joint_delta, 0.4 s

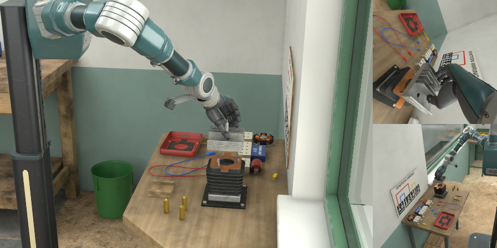R joints 105 51 -139 108 -93 5 140, 538 -138 218, 47 -3 -88, 10 100 1, 42, tips 15 20 124, 21 76 125, 4 77 125, -13 72 121, -27 71 109. Torso joints 876. Base. Camera 474 -1678 829, -3 93 -36, 100 4 0

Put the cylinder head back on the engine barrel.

R382532630487372554566485t502540484i500474493m500487496r501495499l500500500 T497 B500500500
